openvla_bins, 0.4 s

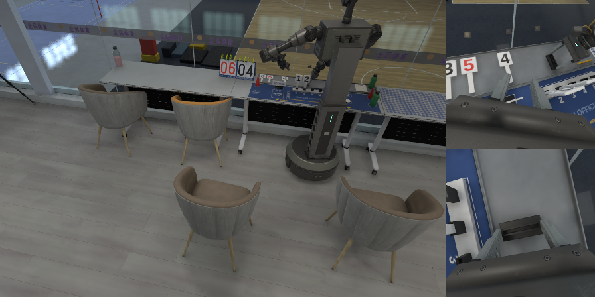R 897 -706 2990, -39 62 69, 23 -66 72, 79. L 632 -801 2850, 45 17 88, 77 42 -48, 42. Base. Camera 2269, 0 -74 -67

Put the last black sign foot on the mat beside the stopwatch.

128 113 114 128 128 128 153 128 128 128 128 128 128 97 128 128 128
